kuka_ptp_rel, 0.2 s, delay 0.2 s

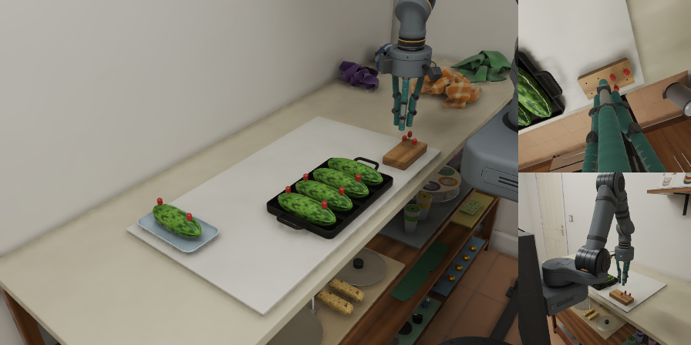R joints 64 -82 18 130 -9 37 -14, 393 -55 115, 1 0 -100, 38 -93 0, 21. Torso joints 810. Base. Camera -146 1034 671, 61 -61 -51, -73 -68 -6

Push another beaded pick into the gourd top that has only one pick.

PTP_REL {A1 0.37, A2 0.20, A3 1.12, A4 0.16, A5 0.43, A6 -1.48, A7 -0.20}
